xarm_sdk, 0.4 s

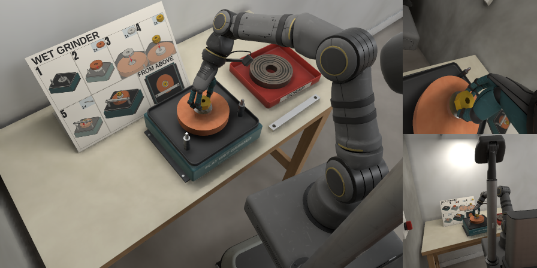R 443 186 151, 0 0 -100, -41 91 0, 32, tips 11 17 104, 20 61 105, 5 62 105. Base. Camera -126 464 881, 52 -25 -81, -42 -91 2
arm.set_servo_cartesian([443.1, 185.9, 151.2, 180.0, 0.1, -155.8])
arm.set_gripper_position(340)
arm.move_thumb(11.4, 16.8, 104.3)
arm.move_index(20.5, 61.3, 105.2)
arm.move_middle(5.2, 61.9, 104.7)
base.move(0.0, 0.0, 0.0)

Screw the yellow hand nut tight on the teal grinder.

arm.set_servo_cartesian([443.1, 185.1, 149.8, 180.0, 0.0, -214.3])
arm.set_gripper_position(186)
arm.move_thumb(15.3, 34.9, 100.2)
arm.move_index(19.2, 53.2, 104.0)
arm.move_middle(5.0, 55.8, 103.8)
